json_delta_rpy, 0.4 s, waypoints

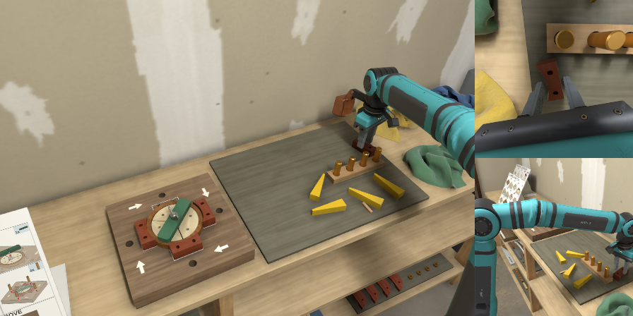R 706 14 913, 0 0 -100, -52 85 0, 35. Camera -212 538 1710, 74 -8 -67, -11 -99 -1

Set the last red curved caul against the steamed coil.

{"arm": {"position": {"x": -0.5, "y": -0.2, "z": -7.2}, "rotation": {"roll": 0.0, "pitch": -0.1, "yaw": 0.0}}}
